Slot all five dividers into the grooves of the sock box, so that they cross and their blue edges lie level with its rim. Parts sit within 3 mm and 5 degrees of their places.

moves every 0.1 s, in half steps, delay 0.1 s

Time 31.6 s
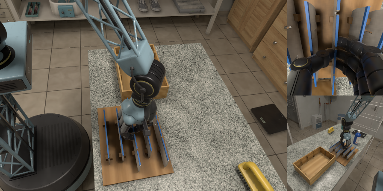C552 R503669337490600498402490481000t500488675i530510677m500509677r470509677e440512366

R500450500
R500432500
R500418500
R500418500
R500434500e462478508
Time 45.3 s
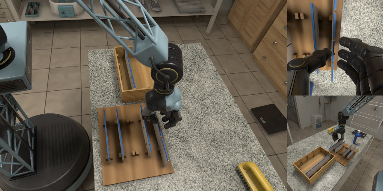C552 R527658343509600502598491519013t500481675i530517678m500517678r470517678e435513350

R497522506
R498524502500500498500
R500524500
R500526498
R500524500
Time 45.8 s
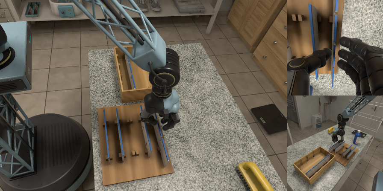C552 R526664343510600502598490519013t500481675i530517678m500517678r470517678e437515349

R500522500
R500516500
R498512500
hold
R500502500
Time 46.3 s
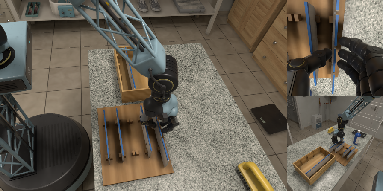C552 R527669343510600502598490519013t500481675i530517678m500517678r470517678e440517348

hold
Rt500502500i500497500m500497500r500497500
Rt500503500i500496500m500496500r500496500
Ri500496500m500496500r500496500
Rt500503500i500495500m500496500r500496500
Rt500503500i500495500m500496500r500496500
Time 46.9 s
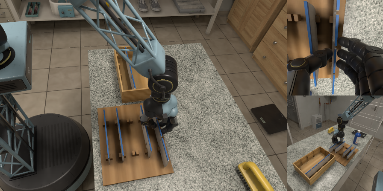C552 R527669343510599502598490519007t500483675i530514678m500514678r470514678e440517348

Rt500503501m500496500r500496500
Rt500503501i500495500m500495500r500495500
Rt500502499i500498499m500499499r500499499
Rt500511494i500494497m500495497r500495497
Rt500519489i500491495m500491495r500491495
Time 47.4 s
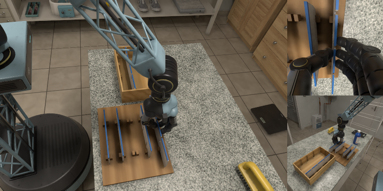C552 R527669343510599502598490519001t500485676i530509678m500510678r470510678e440517348

Rt500521489i500489495m500490495r500489495
Rm500489496
hold
Rm500490496
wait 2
R500488500
R500474500
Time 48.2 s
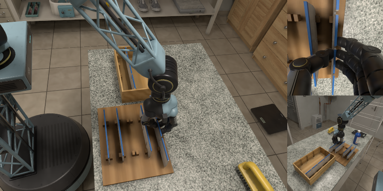C552 R527669343510599502598490519000t500487674i530509677m500509677r470509677e440517348

R500450500
R498432500
R500418500
R500418500
R502432500
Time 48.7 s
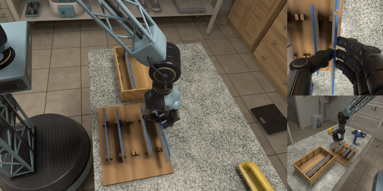C552 R526656343510599502598490519000t500487674i530509677m500509677r470509677e433511351

R500454500
R500476500
hold
hold
hold
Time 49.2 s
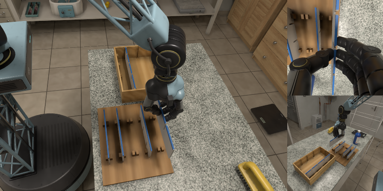C552 R526646343510599502598490519000t500487674i530509677m500509677r470509677e428508353

R499498506
R498496514
R494492535
R489490561
R484490593e489482539
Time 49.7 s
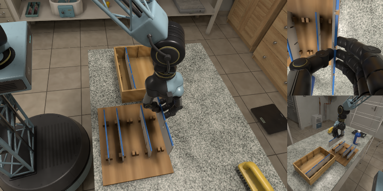C552 R526645348510599502598490519000t500487674i530509677m500509677r470509677e428507355

R482490615e488482545
R477494630500498502500
R476496636
R476500638
R476500636
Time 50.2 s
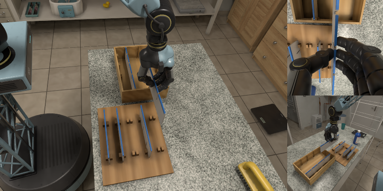C552 R521643378509600501598490520000t500487674i530509677m500509677r470509677e425502367

R476504636
R476506636
R477510632
R479510622e512502545
R482512602e514504535
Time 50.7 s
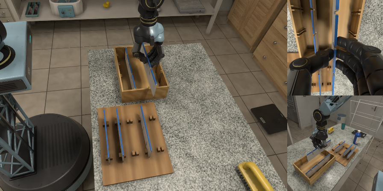C552 R515645411509600501598491520000t500487674i530509677m500509677r470509677e425501381

R487510577e512506526
R492508547e507504517
R496504524e505504509
R499502508e504502503
Re502500498
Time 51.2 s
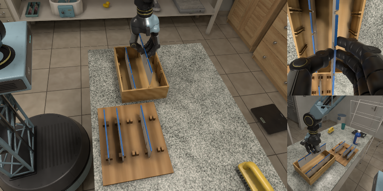C552 R512647426509600502598491520000t500487674i530509677m500509677r470509677e428502388

R500500500
hold
hold
R500502500
R502506502500500498500
R501510504501500496500
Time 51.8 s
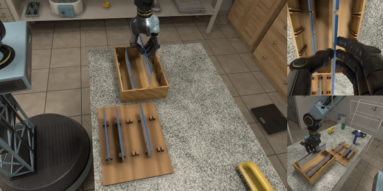C552 R512648426509600502598490520000t500487674i530509677m500509677r470509677e428502388

R502512502
R502510500
R502510500
R500512500
R498512500
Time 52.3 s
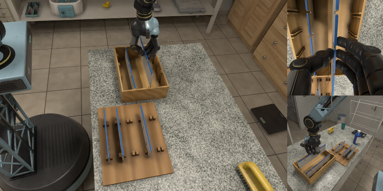C552 R513651427511599502597489520000t500487674i530509677m500509677r470509677e430502388

R500512500
R500510500
R500512500
R500512500
R500512500
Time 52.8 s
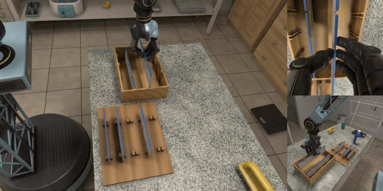C552 R513654427511599502597489520000t500487674i530509677m500509677r470509677e432504389

R498512500
R498512500
R500512500
R500510500
R500510500
